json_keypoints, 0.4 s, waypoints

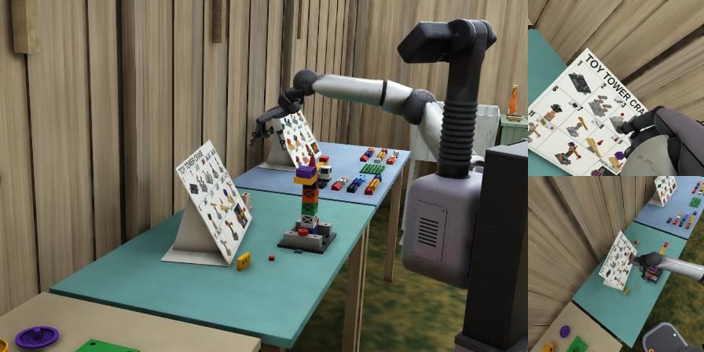R 614 -30 324, 2 -1 -100, 91 41 1, 59, tips 12 -11 103, 13 85 105, 5 37 63, -8 34 55. Base. Camera -526 1132 651, 68 -69 -25, -70 -71 4
{"arm": {"points": [611.7, -28.7, 444.0, 578.0, -46.0, 323.4, 650.2, -13.6, 324.6], "thumb": [12.3, -10.8, 103.1], "index": [12.6, 85.2, 105.0], "middle": [5.1, 36.7, 62.5], "ring": [-8.2, 34.1, 55.1]}, "base": [0.0, 0.0, 0.000]}

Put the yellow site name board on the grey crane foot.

{"arm": {"points": [596.2, 6.8, 377.8, 581.4, -26.9, 258.0, 630.4, 26.5, 258.8], "thumb": [12.3, -5.8, 104.1], "index": [12.6, 84.3, 105.0], "middle": [5.1, 36.6, 62.4], "ring": [-8.2, 34.1, 54.5]}, "base": [-0.1, 0.3, 0.000]}
